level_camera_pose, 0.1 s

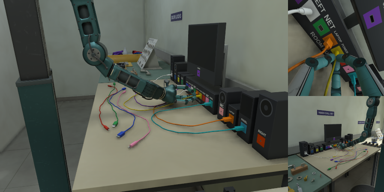R 226 317 967, 98 14 10, 16 -50 -85, 2, tips 0 -11 154, 8 4 152, -7 4 153. Base. Camera 1210, -1 30 95, 100 3 0
R557579492598514510516450415002t500500500i500500500m500500500 B500500500

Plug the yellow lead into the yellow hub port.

R557579492598514510516450415000t500513493i494496498m511494493
